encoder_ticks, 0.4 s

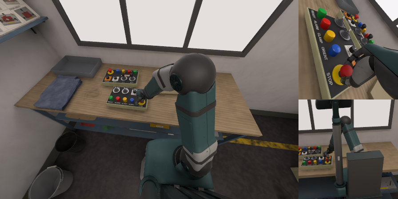R joints -35 24 127 -8 0, 454 290 87, 0 0 -100, 82 57 0, 19, tips 8 23 124, 19 69 126, 6 44 70. Torso joints 607. Base. Camera 10 181 747, 57 5 -82, 9 -100 0
1655,2316,3494,1962,2048,19,8,23,124,19,69,126,6,44,70,607,0,0,2048

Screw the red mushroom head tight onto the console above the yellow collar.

1661,2316,3494,1962,2049,23,18,19,124,14,75,126,6,44,69,607,0,0,2048
